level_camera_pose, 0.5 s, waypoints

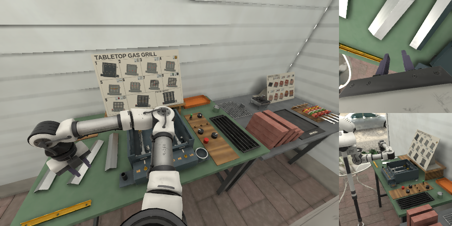R -369 486 231, 0 100 0, 56 -1 83, 33. Base. Head -19 38. Camera 1441, 0 62 79, 100 0 0
R408621308500600500556499583033 B500500500 E500500

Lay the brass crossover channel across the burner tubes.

R391629282499600501477499597033 B501500500
